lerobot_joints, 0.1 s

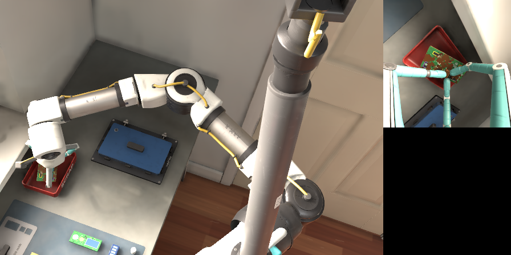R joints 111 -2 -103 68 -95 79 -73, 655 157 816, 33 -8 -94, 76 -58 31, 12, tips 0 -9 165, 13 7 168, -12 6 167. Torso joints 209. Camera -29 344 2037, 37 -42 -83, -62 -77 11
{"j1.pos": 111.3, "j2.pos": -2.3, "j3.pos": -103.2, "j4.pos": 68.0, "j5.pos": -95.0, "j6.pos": 79.4, "j7.pos": -72.5, "grip.pos": 7, "thumb_x.pos": 0.0, "thumb_y.pos": -9.1, "thumb_z.pos": 164.9, "index_x.pos": 12.5, "index_y.pos": 6.8, "index_z.pos": 167.6, "middle_x.pos": -11.8, "middle_y.pos": 6.2, "middle_z.pos": 167.4, "t1.pos": 208.6}

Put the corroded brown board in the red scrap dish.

{"j1.pos": 111.4, "j2.pos": -2.5, "j3.pos": -103.3, "j4.pos": 68.3, "j5.pos": -95.3, "j6.pos": 79.2, "j7.pos": -75.0, "grip.pos": 0, "thumb_x.pos": 0.0, "thumb_y.pos": -2.4, "thumb_z.pos": 160.7, "index_x.pos": 2.1, "index_y.pos": 1.3, "index_z.pos": 161.5, "middle_x.pos": -1.8, "middle_y.pos": 0.9, "middle_z.pos": 162.2, "t1.pos": 208.6}
